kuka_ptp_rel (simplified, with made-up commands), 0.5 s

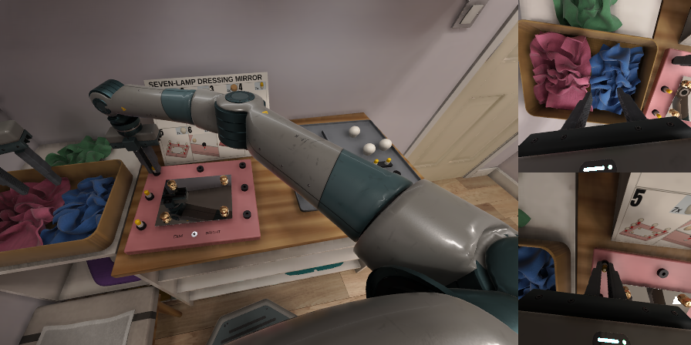R joints 84 -14 -86 46 -97 90 -109, 680 170 56, 0 0 -100, -20 -98 0, 13. L joints 83 57 -71 96 87 -104 44, 611 413 155, 0 0 -100, 12 -99 0, 60. Torso joints 646. Base. Head -19 49. Camera 130 -22 568, 62 -21 -76, -33 -95 0

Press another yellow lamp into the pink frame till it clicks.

R: PTP_REL {A1 -0.18, A2 -0.10, A3 -0.12, A4 -0.23, A5 -0.04, A6 -0.16, A7 -0.11}
R: GRIP(0.4)
L: PTP_REL {A1 -0.01, A2 -0.09, A3 -0.03, A4 -0.23, A5 -0.03, A6 0.01, A7 -0.13}
